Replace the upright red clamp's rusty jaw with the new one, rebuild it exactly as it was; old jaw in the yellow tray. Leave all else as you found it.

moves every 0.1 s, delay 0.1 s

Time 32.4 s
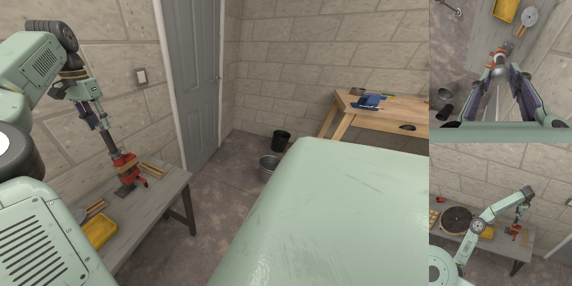C535 R398557364500600500401500512036e423531285

R515495495500508500500e494500491
R526502491500515500500e487499480
R534511488500521500500
R534527488500525500500
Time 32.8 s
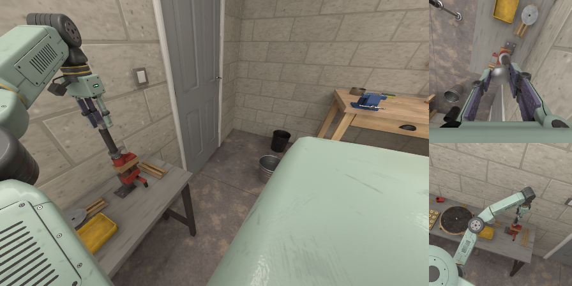C535 R405556362499600501404499527036e419530278

R527542491499527499500
R523552493499528499500
R521554494500528499500
R522555493500529499500
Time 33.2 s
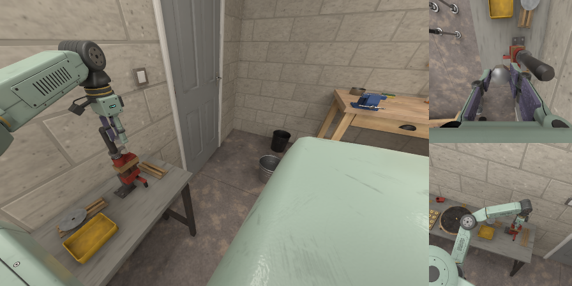C535 R417573358499600500421499561036e411536270

R521555493500529499500
R520556494500529499500e483531495
R517556494500528500500
R513558495500529500500
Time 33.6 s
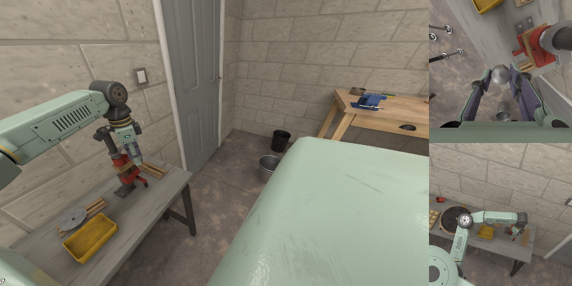C535 R425596355500600501452499588036e404548267

R510557497500528500500
R506558498500528499500
R503557499500528500500
R501556499500527500500
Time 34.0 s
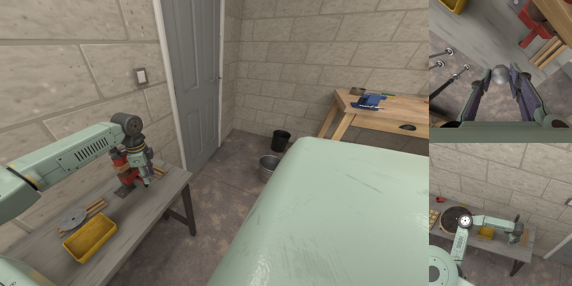C535 R428620354500600500491500600036e400561268

R501553500500525500500
R500544500500517500500
R500536500500509500500
R500525500
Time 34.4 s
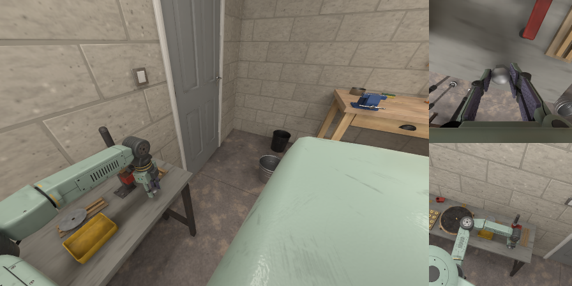C535 R429641354500600500521500598036e399571269

R500515500
hold
R500502500
hold
